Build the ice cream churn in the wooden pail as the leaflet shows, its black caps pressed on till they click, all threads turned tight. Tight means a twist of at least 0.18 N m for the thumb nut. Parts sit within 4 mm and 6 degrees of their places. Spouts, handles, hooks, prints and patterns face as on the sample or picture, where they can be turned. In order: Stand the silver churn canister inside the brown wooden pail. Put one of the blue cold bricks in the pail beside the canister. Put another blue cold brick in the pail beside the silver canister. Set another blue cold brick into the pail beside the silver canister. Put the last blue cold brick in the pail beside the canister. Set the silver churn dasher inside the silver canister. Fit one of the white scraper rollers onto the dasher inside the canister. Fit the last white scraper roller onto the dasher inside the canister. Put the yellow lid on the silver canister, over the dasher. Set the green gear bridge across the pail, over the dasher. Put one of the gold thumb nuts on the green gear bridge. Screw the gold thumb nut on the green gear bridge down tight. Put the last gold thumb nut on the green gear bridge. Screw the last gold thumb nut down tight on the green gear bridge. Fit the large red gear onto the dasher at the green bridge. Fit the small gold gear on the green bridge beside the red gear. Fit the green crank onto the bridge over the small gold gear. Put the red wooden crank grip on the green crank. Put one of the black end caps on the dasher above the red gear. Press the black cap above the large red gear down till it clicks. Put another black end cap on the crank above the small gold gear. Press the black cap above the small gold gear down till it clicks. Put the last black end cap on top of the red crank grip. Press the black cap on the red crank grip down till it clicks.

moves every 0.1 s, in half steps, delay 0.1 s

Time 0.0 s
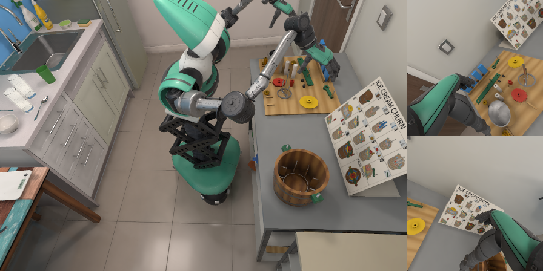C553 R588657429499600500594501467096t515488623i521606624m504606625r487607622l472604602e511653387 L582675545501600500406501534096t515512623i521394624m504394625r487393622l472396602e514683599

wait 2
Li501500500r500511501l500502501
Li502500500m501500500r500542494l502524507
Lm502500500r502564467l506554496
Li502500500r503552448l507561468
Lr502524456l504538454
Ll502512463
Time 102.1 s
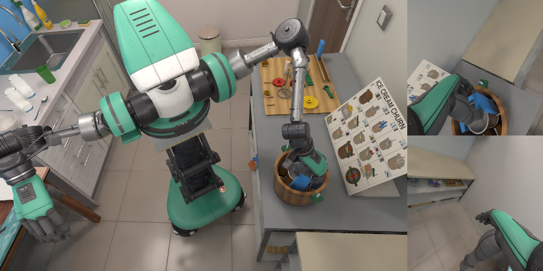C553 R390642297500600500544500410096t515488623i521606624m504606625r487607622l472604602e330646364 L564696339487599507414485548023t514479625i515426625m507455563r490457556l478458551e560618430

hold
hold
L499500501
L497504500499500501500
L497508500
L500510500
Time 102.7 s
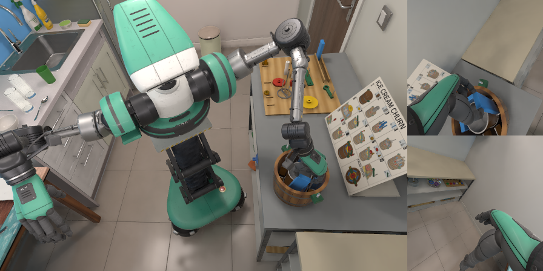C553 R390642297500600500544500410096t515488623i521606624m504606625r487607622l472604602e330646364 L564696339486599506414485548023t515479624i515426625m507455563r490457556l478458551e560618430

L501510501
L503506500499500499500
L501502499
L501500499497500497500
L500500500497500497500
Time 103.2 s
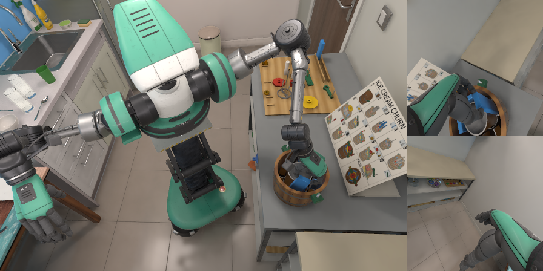C553 R390642298500600500544500410096t515488623i521606624m504606625r487607622l472604602e330646364 L564699339486599505414486549023t515479624i515426625m507455563r490457556l478458551e561619429

L496504501497500494500
L493506504497500494500
L492508506497500494500
L493508504497500494500
L493508504497500494500
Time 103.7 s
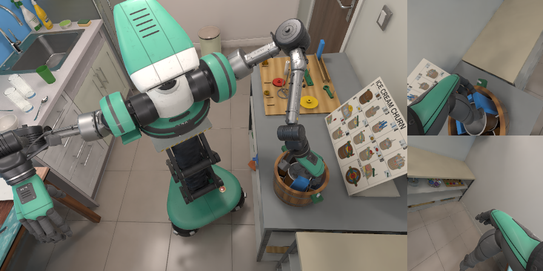C553 R390642297500600500544500410096t515488623i521606624m504606625r487607622l472604602e330646364 L563700339490599503413490549023t515479624i515426625m507455563r490457556l478458551e560619430

L496504501
hold
hold
hold
L499502501499500499500
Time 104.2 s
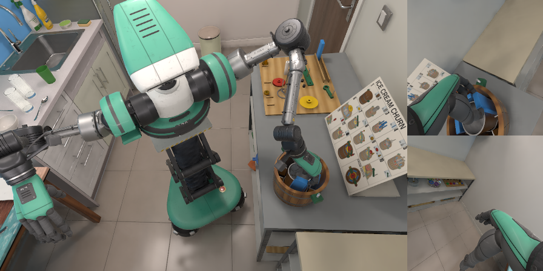C553 R390642298500600500544500410096t515488623i521606624m504606625r487607622l472604602e330646364 L562701340493600502413493549023t515479624i515426625m507455563r490457556l478458551e560618429

L494506503497500497500
L492514506496500493500
L487520507496500490500
L487528507496500490500
L492534506
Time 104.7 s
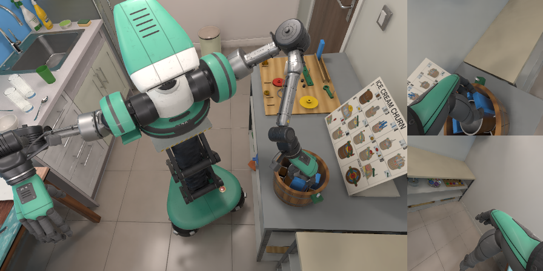C553 R390641298500600500544500410096t515488623i521606624m504606625r487607622l472604602e330646364 L561704341498600499413498549023t515479624i515426625m507455563r490457556l478458551e560618429

L497538503
L499540501
L500532500499500499500
L500522500
L499514501
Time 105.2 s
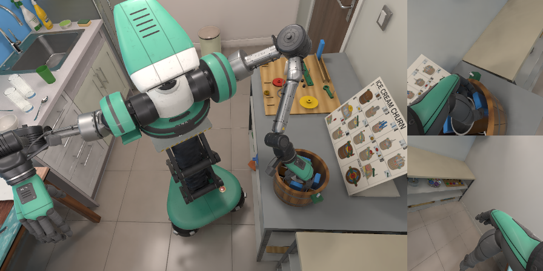C553 R390642297500600500544500410096t515488623i521606624m504606625r487607622l472604602e330646364 L560713341500600498413501549023t515479624i515426625m507455563r490457556l478458551e561620425

L499508501
L500504500
hold
L500500500
hold
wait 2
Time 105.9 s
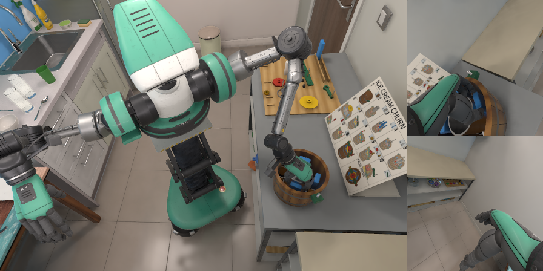C553 R390641298500600500544500410096t515488623i521606624m504606625r487607622l472604602e330646364 L560715341500600498413501549023t515479624i515426625m507455563r490457556l478458551e561621424

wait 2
L500496500
L499496501501500499500e504508501
L499498501503500497500e506510500
L499502501e507514499
L500502500e507514501
L500502500e506510503
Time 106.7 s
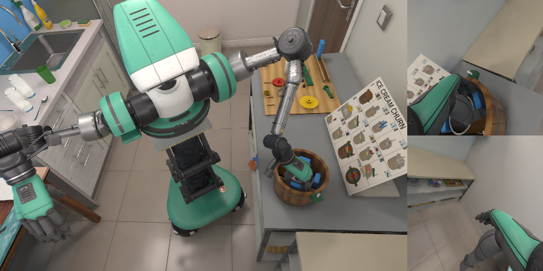C553 R390641298500600500544500410096t515488623i521606624m504606625r487607622l472604602e330646364 L560715341501600499413501549023t515479624i515426625m507455563r490457556l478458551e562623424

Le503508500
hold
hold
Lt502487497i501514497
hold
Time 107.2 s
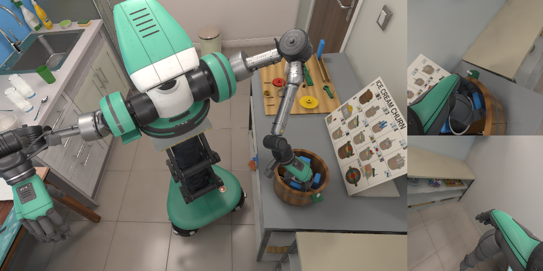C553 R390641298500600500544500410096t515488623i521606624m504606625r487607622l472604602e330646364 L560715341501600499413501549023t515479624i515426625m507455563r490457556l478458551e563624424

hold
Lt501493499i501507499
Lt499500500i501500500
Lt499501500i500499500
Lt499501500i500498500
Lt500502500i500498500
Lt500502500i500497500
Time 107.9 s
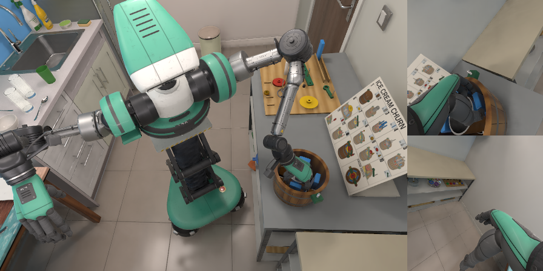C553 R390642298500600500544500410096t515488623i521606624m504606625r487607622l472604602e330646364 L560715341501600499413501549027t515482624i515423625m507455563r490457556l478458551e563624424

Lt500502500
Lt500502500i500499500m500501504r500501502l500501501
Li500501500m500501507r500502506l500500503
Lm500501507r500501504l501501503
L499494501m500500506r501503504l501502506
L499482501m500500504r501502504
L500460500m500500503l500500503
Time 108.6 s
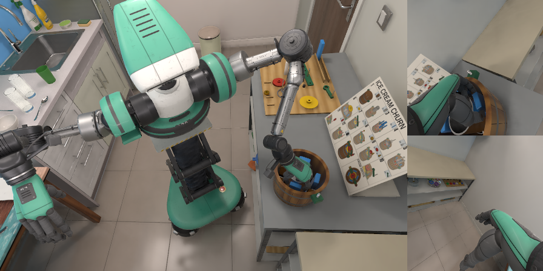C553 R390642298500600500544500410096t515488623i521606624m504606625r487607622l472604602e330646364 L560715341501600499413501549029t515484624i515423625m507457571r490459561l478460555e563624424

L500436500r500500502l500500502
L500428500r500500502
L499436501r499499502
L500456500
L500474500
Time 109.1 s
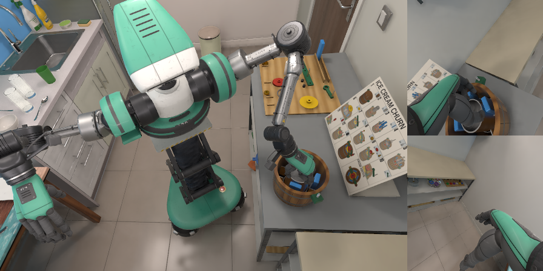C553 R390641298500600500544500410096t515488623i521606624m504606625r487607622l472604602e330646364 L560702341501600499413501549029t515484624i515423625m507457574r490461565l478461559e562620430

L501488499
hold
hold
hold
B498502504
B491507518
